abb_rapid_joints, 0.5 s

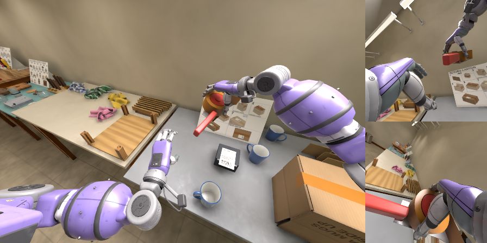R joints 72 39 -53 97 68 -56 1, 555 -68 1147, 23 20 -95, 66 69 31, 96, tips 14 -13 122, 22 109 122, 4 107 125, -12 104 122. L joints 36 46 -82 137 -56 -84 103, 378 77 1064, 79 -20 -58, -61 -21 -76, 75, tips 15 -2 125, 21 -92 126, 4 -92 125, -12 -93 122. Torso joints 534. Base. Head 7 41. Camera 94 11 1437, 75 10 -66, 13 -99 0
T_ROB_R: MoveAbsJ [72.0,39.1,-52.6,96.9,67.9,-56.0,1.1], vmax, fine, tool0;
T_ROB_R: g_MoveTo 96.0;
T_ROB_R: Set_thumb [13.9,-13.2,122.2];
T_ROB_R: Set_index [21.8,109.3,122.2];
T_ROB_R: Set_middle [4.2,107.2,124.9];
T_ROB_R: Set_ring [-12.5,104.2,121.7];
T_ROB_L: MoveAbsJ [36.2,45.6,-81.9,137.0,-56.3,-84.0,103.0], vmax, fine, tool0;
T_ROB_L: g_MoveTo 75.3;
T_ROB_L: Set_thumb [14.8,-1.6,124.6];
T_ROB_L: Set_index [21.1,-91.7,125.9];
T_ROB_L: Set_middle [3.8,-92.1,125.4];
T_ROB_L: Set_ring [-12.4,-92.7,121.7];
Set_torso [533.8];
Set_base [0.0,0.0,0.0];
Set_head [7.5,41.2];

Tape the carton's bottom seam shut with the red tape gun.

T_ROB_R: MoveAbsJ [64.4,43.7,-47.1,101.8,55.5,-44.7,13.2], vmax, fine, tool0;
T_ROB_R: g_MoveTo 91.5;
T_ROB_R: Set_thumb [11.8,20.7,126.2];
T_ROB_R: Set_index [19.7,82.8,128.1];
T_ROB_R: Set_middle [4.1,93.4,126.1];
T_ROB_R: Set_ring [-10.9,94.9,123.5];
T_ROB_L: MoveAbsJ [36.1,45.6,-81.9,136.9,-56.3,-84.0,103.1], vmax, fine, tool0;
T_ROB_L: g_MoveTo 75.4;
T_ROB_L: Set_thumb [14.8,-1.7,124.6];
T_ROB_L: Set_index [21.0,-91.1,125.8];
T_ROB_L: Set_middle [3.8,-92.2,125.4];
T_ROB_L: Set_ring [-12.3,-92.8,121.7];
Set_base [-0.1,0.0,0.0];
